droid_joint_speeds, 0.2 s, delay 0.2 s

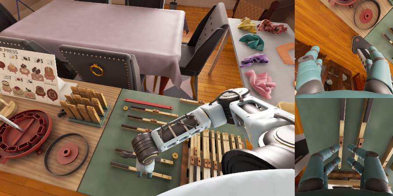R joints 47 38 -97 123 43 -83 122, 254 -85 80, -1 0 -100, 85 -53 0, 17, tips 19 -17 131, 19 17 131, -19 17 131, -19 -16 131. L joints 115 98 -100 124 -85 104 -64, 339 409 371, 0 0 -100, 0 -100 0, 112, tips 19 66 131, 19 -66 131, -19 -66 131, -19 66 131. Torso joints 836. Base. Camera 121 -29 729, 56 -25 -79, -41 -91 0

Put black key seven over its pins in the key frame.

[-0.03, -0.03, -0.01, -0.08, -0.02, 0.04, -0.02, 0.85, 0.000, 0.000, 0.000, 0.000, 0.000, 0.000, 0.000, 0.000, 0.000, 0.000, 0.000, 0.000, 0.00, 0.00, 0.00, -0.01, 0.00, 0.00, 0.00, 0.00, 0.000, 0.000, 0.000, 0.000, 0.000, 0.000, 0.000, 0.000, 0.000, 0.000, 0.000, 0.000, 0.000, 0.000, 0.000, 0.00]
